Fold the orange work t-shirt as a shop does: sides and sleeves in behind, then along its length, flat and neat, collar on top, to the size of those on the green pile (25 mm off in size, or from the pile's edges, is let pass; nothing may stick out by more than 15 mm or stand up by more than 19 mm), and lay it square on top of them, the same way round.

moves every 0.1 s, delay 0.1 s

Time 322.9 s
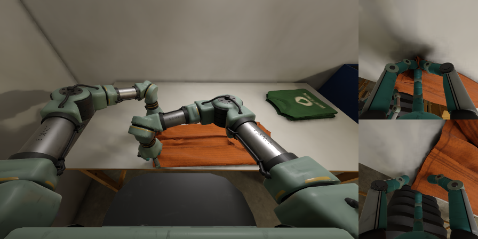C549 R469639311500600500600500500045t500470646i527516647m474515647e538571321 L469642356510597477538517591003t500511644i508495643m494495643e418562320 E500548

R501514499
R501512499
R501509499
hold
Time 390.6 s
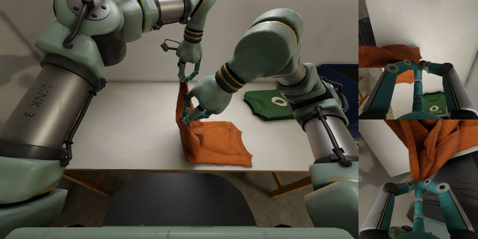C549 R505568312450585513543537418000t500492643i505501641m494505643e592555315 L505568368486599507451487586000t500510644i506495642m495497642e462515314 E500548

R508499499 L508499498 B500507500
R506498499 L506498498 B500506500
R505498498 L505498498 B500505500
R505499498 L504499498 B500504500
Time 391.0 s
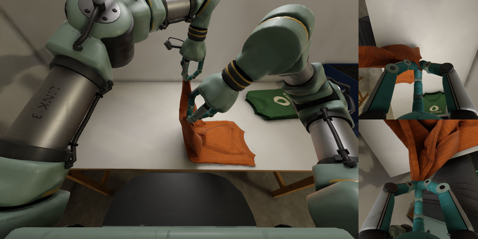C549 R508567312450585513543537418000t500492643i505501641m494505643e594555314 L508567368486599507451487586000t500510644i506495642m495497642e466515314 E500548

R504499498 L503499498 B500503500
hold
R501499499 L501499498 B500501500
hold
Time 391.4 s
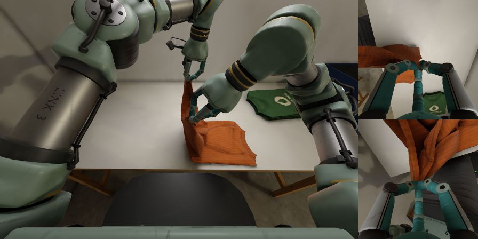C549 R510567312450585513543537418000t500492643i505501641m494505643e596555313 L509567368486599507451487586000t500510644i506495642m495497642e468516313 E500548

hold
hold
hold
hold
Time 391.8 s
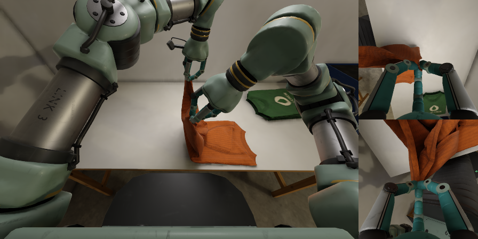C549 R510567312450585513543537418000t500492643i505501641m494505643e596555313 L510567368486599507451487586000t500510644i506495642m495497642e468516313 E500548

hold
hold
R493499499500500499500 L492500498500500499500
R486500500500500498500 L485501499500500498500
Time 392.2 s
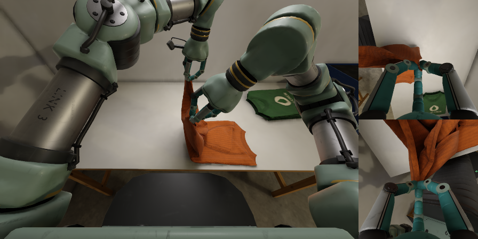C549 R510567312450585513543537418000t500492643i505501641m494505643e596555313 L509567368486599507451487586000t500510644i506495642m495497642e468516313 E500548

R479502501499500497500 L479502500499500496500
R475503502499500497500 L475503501499500495500
R474504502499500496500 L473504501499500495500
R474505502499501496500 L473506500499500495500
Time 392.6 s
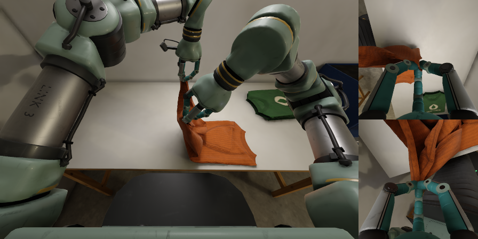C549 R504568313452587512544535417000t500492643i505501641m494505643e590553316 L503568368490599506450490586000t500510644i506495642m495497642e460515315 E500548

R474507501499501496500 L473507500499500495500
R473508501499501496500 L472508500499500495500
R472509502499500496500 L472509501499500495500
R472510502499500496500 L472510501498500494500
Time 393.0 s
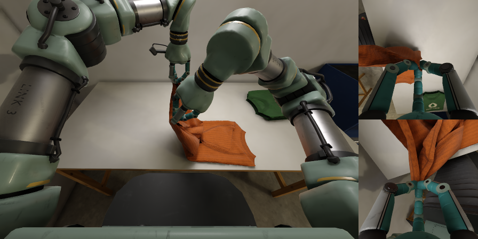C549 R495571314457589511545532416000t500492643i505501641m494505643e582552319 L495571369496600505450493586000t500510644i506495642m495497642e448516317 E500548

R473511502498500496500 L473512501498500494500
R474513501498500495500 L474514501499500495500
R475514501498500495500 L475515501499501495500
R476516501499501495500 L476516501499501495500
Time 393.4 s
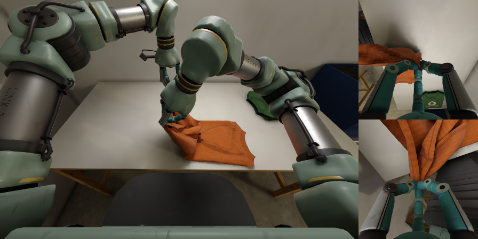C549 R487575315461592509546527416000t500492643i505501641m494505643e572551322 L487575370502600503450498586000t500510644i506495642m495497642e437519318 E500548

R477518501499501495500 L477518500499500495500
R478520501499501495500 L478520500499500495500
R480521501498500496500 L479522500499500495500
R481522501498500496500 L480522501499500495500
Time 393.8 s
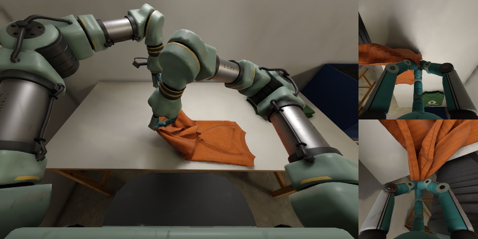C549 R480582316467594507547523415000t500492643i505501641m494505643e563551323 L480582371508600502450502587000t500510644i506495642m495497642e427524318 E500548

R483522501498500496500 L482522500499500495500
R484522500498501496500 L484522500499500496500
R486522500499501496500e481513500 L485522500500500496500
R487521499499500496500 L487521500500500497500
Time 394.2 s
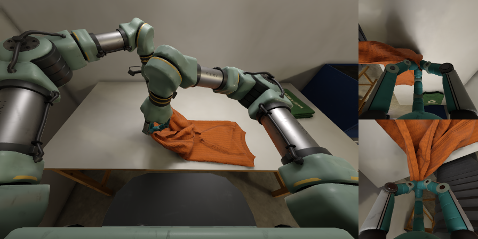C549 R474589316471596505548519414000t500492643i505501641m494505643e557554324 L474590371513599501450506587000t500510644i506495642m495497642e419530318 E500548

R489520500499500497500 L488520500500500497500
R491518500499500497500 L491517499499500497500
R494512500 L494512499
hold
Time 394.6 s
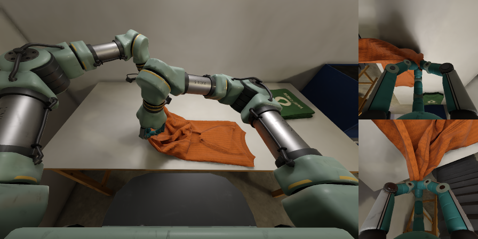C549 R470596317475597504549515414000t500492643i505501641m494505643e552558324 L470597371517599500451508587000t500510644i506495642m495497642e414536318 E500548

hold
hold
hold
B500502500
B500510500
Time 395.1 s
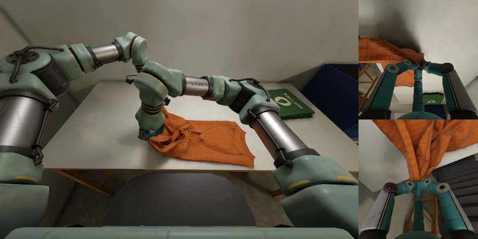C549 R469598317476597504549515414000t500492643i505501641m494505643e550559324 L469598372517598500451509586000t500510644i506495642m495497642e413537318 E500548

B500524500
B500537500
B500543501
B500539501
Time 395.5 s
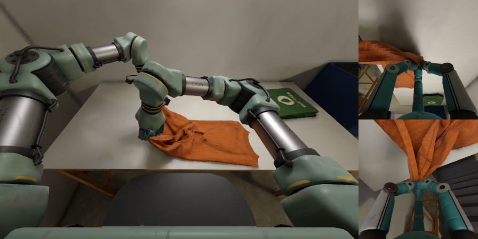C549 R468597317475597503549516414000t500492643i505501641m494505643e547559324 L468597371517599500451509586000t500510644i506495642m495497642e410537317 E500548

B500527501
hold
hold
hold
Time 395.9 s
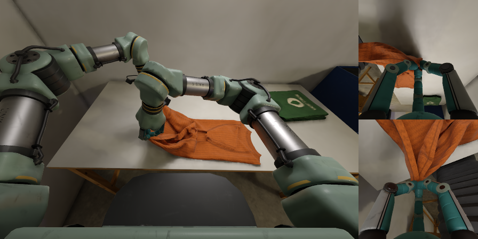C549 R471598317477597504549515414000t500492643i505501641m494505643e555559324 L471598372519598500451510586000t500510644i506495642m495497642e418537318 E500548

hold
hold
hold
hold
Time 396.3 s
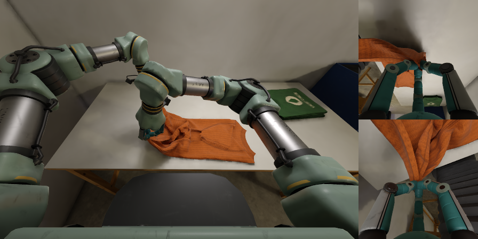C549 R469597317475597503549515414000t500492643i505501641m494505643e549559324 L469597372517599500450509586000t500510644i506495642m495497642e412537317 E500548

hold
hold
hold
hold
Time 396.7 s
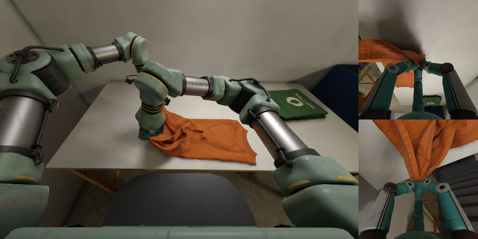C549 R470598317476597504549515414000t500492643i505501641m494505643e551559324 L470598372517598500451509586000t500510644i506495642m495497642e414537318 E500548

hold
hold
hold
hold
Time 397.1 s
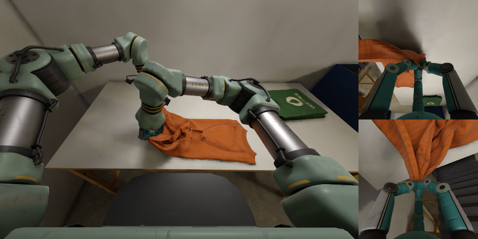C549 R469598317476597504549515414000t500492643i505501641m494505643e550559324 L469598372517598500451509586000t500510644i506495642m495497642e413537318 E500548

hold
R499503499 L499503499500500499500
R496507500 L496508499500500498500
R493512500499500500500 L493512500500500497500
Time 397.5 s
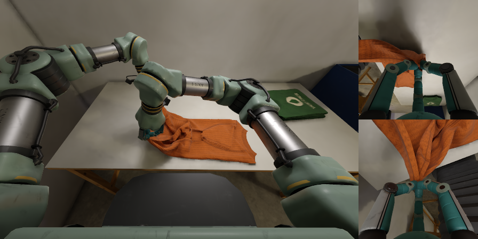C549 R469598317476597504549515414000t500492643i505501641m494505643e550559324 L469598372518598500451509586000t500510644i506495642m495497642e413537318 E500548

R491514501 L492514500500500497500
R491516500 L491516500500500497500
R491517500499500499500 L490518500500500496500
R490519500 L489519500501500496500
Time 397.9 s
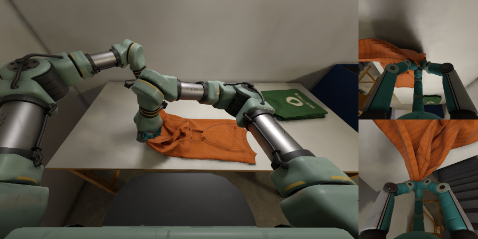C549 R466603317476597503549514414000t500492643i505501641m494505643e548562323 L466603372521598500451511586000t500510644i506495642m495497642e410541317 E500548

R490519501 L489520501501500496500
R489521501 L488520501501500496500
R489521501499500500500 L489521501500500496500
R489522501 L488522501500500495500
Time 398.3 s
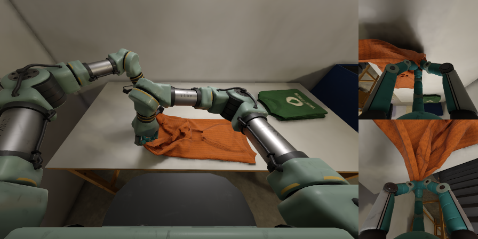C549 R463610318477597502549513414000t500492643i505501641m494505643e545566323 L463610373526597500452513587000t500510644i506495642m495497642e406547316 E500548

R489522501 L488523500500500495500
R489523500499500499500 L488523500500500495500
R489523500 L488523500500500496500
R490523500 L488522500500500496500
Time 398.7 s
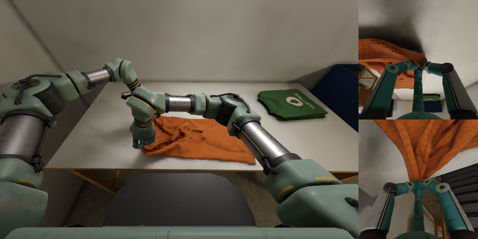C549 R459618318478597500549511414000t500492643i505501641m494505643e541571321 L458618373531595500453516587000t500510644i506495642m495497642e403553314 E500548

R490522501 L489522501501500496500
R490521500 L489522500501500496500
R491522500 L489521500500500496500
R491521500 L489520500500500496500
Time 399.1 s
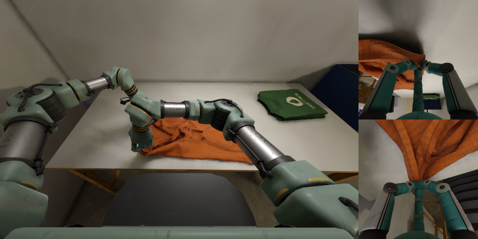C549 R455626319478598500549511413000t500492643i505501641m494505643e538575320 L455626374536593500453518587000t500510644i506495642m495497642e400559313 E500548

R492520500501500500500 L490519500500500496500
R493519500 L491518500
R494517500500500499500 L492517499500500497500
R494516500e491512494 L492515499
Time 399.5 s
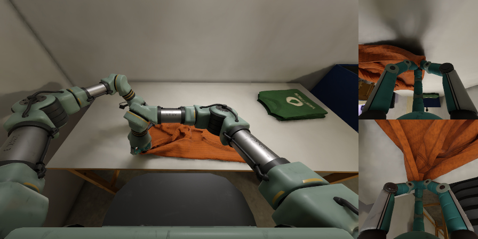C549 R452633319479598500549511414000t500492643i505501641m494505643e535579318 L451633374540592500454520587000t500510644i506495642m495497642e399564311 E500548

R495513500e491512494 L493514499500500498500
R497509499
R499504499 L499504499
hold
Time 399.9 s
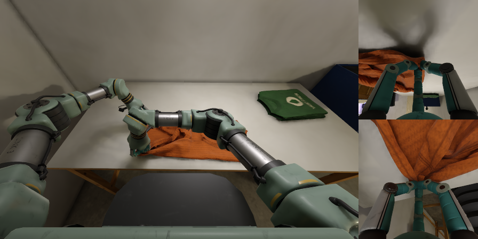C549 R450637319479598500549510413000t500492643i505501641m494505643e533583316 L449637375542591500455521587000t500510644i506495642m495497642e399567310 E500548

hold
L501498498
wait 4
R500498499t500514492i483491488m519487485 L500498499t500484491i483511487m517510487
Rt500502498i495498496m507494494 L499498499t500496496i494505495m505503495
R499498499t500486502i512508503m490505501 L498497499t500512501i511495502m488493502
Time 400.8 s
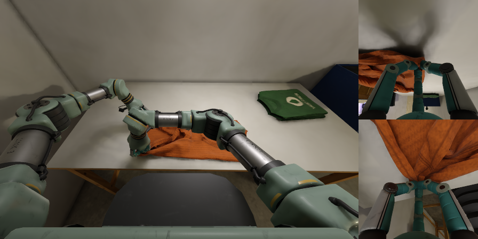C549 R450638320479598500549510413000t500492643i505501641m494505643e533583316 L449638375542591500455521587000t500510644i506495642m495497642e399568310 E500548

R499498499t500479503i521514505m481510503 L498497498t500519502i519490504m479488504
R498497499t500479504i522515506m479511504 L498497498t500520503i522488505m477487505
Rt500489502i514509503m486507503 L498498498t500511502i513492503m486492503
R499497499i505503501m495503501 L498498499i505497501m495497501
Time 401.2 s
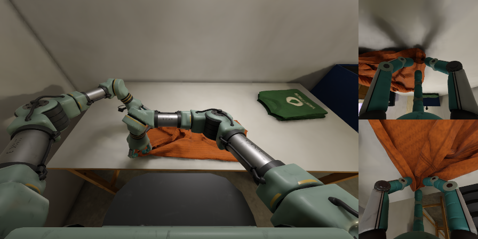C549 R450637320479598500549510413034t500473646i521512646m479512646e532583316 L448637375542591500455521587035t500527646i521488645m479488645e398567310 E500548

R499498499 L498497499
R499498499 L498497499t500499500
R499497499 L498496498
R499491499 L499492498500500501500
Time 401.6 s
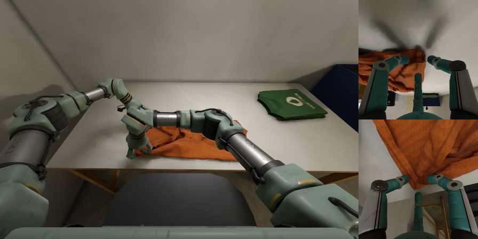C549 R449637320479598500549510413044t500470647i526515647m474515647e531583316 L447637375542591500455521587045t500531647i526485646m474485646e398567310 E500548

R500485499500500499500 L500486498500500502500
R501480498 L501481499500500504500
R502477498 L502478499500500505500
R503476499501500499500 L503476498500500506500
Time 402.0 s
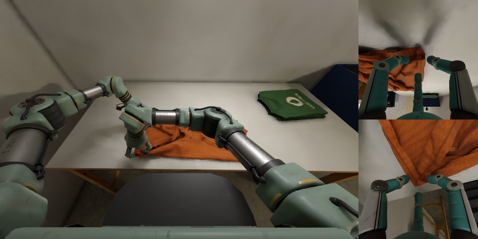C549 R449634320480598500549510413044t500470647i526515647m474515647e531580317 L446634375540592500454520587044t500530646i526485646m474485646e397565310 E500548

R503475499 L503475498500500506500
R503476499500500498500 L504475498500500506500
R504476499 L504476499500500507500
R504479499 L504479498500500507500
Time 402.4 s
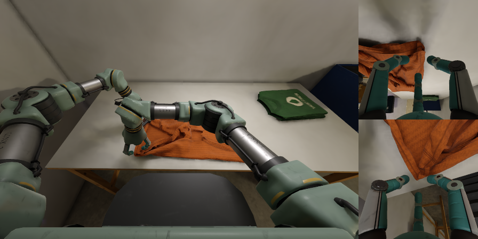C549 R449626320481598500549510414044t500470647i526515647m474515647e530574318 L447626375534594500453517587044t500530646i526485646m474485646e398559311 E500548

R505481499500500498500 L504480499500500507500
R507484498500500497500 L505483498500500507500
R508486498500500497500 L507486498500500507500
R511488498500500496500 L511487497501500507500
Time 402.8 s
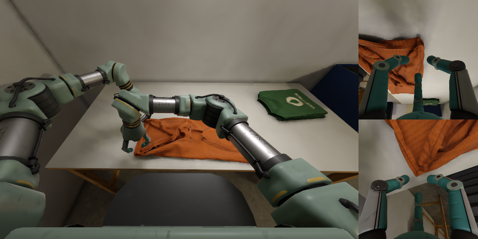C549 R450620320483599500549508413044t500470647i526515647m474515647e530569319 L448620375527596500452514587044t500530646i526485646m474485646e399553312 E500548

R515489498500500496500 L514488497500500507500
R518490498500500496500 L517488496500500507500
R521490498500500496500 L520489496500500507500
R523491497500500496500 L523490495500500507500
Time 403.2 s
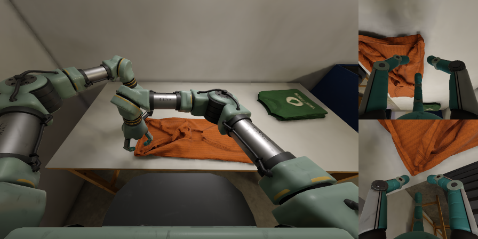C549 R455617319488599500550506413044t500470647i526515647m474515647e532565321 L451617374519598500451509587044t500530646i526485646m474485646e403549314 E500548

R525492497500500495500 L524491495500500507500
R527492496500500495500 L526492494500500506500
R528493496500500496500 L528493493500500506500
R529494497500500496500e521496504 L528494493500500506500
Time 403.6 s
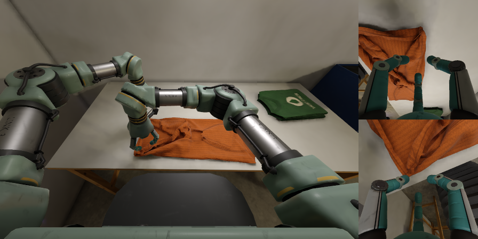C549 R462614319493600500550504414044t500470647i526515647m474515647e536562322 L458614373512599500450506587044t500530646i526485646m474485646e409546317 E500548

R529495497500500497500e520499503 L529495493500500506500
R529496497500500497500 L528496494500500505500
R528496496500500497500 L527496494500500505500
R527498496500500497500 L526497494500500504500
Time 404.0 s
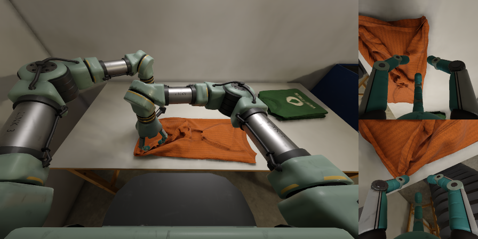C549 R471612318496600500550502413044t500470647i526515647m474515647e543560323 L467613371505600500450503587044t500530646i526485646m474485646e417543319 E500548

R524498497500500497500 L523498494500500504500
R517499497 L516498496
hold
R503499498500500499500
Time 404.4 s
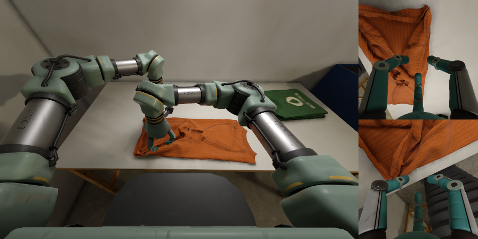C549 R479612317499600500550500413044t500470647i526515647m474515647e549559324 L474613370501600500450500587044t500530646i526485646m474485646e423542321 E500548

hold
hold
hold
hold
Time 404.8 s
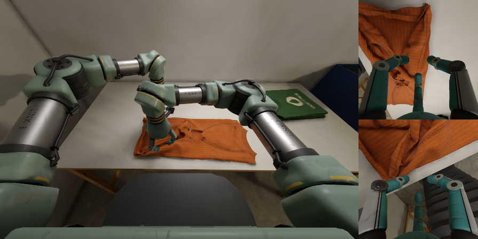C549 R480612317500600500550500413044t500470647i526515647m474515647e549559324 L475612370500600500450500587044t500530646i526485646m474485646e424542321 E500548

hold
B500495500
B501487500
B502478500
B502469500
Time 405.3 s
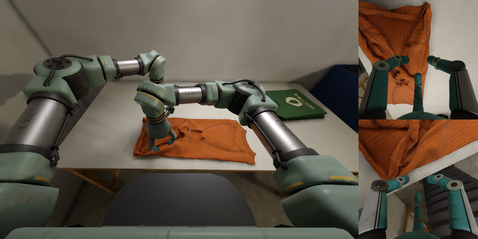C549 R480612317501600500550500413044t500470647i526515647m474515647e551559324 L475613370501600500450501587044t500530646i526485646m474485646e426542322 E500548

B502460500
L503498498 B503452500
B504445500
B504439500
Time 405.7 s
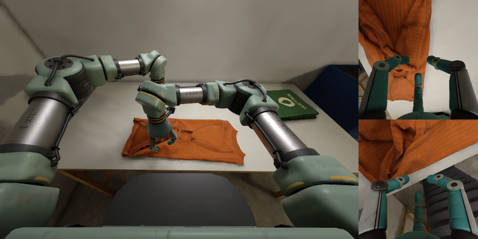C549 R481612317500600500550500413044t500470647i526515647m474515647e550559324 L476613370500600500450500587044t500530646i526485646m474485646e425542322 E500548

B504435500
B505432500
B505429500
B505428500
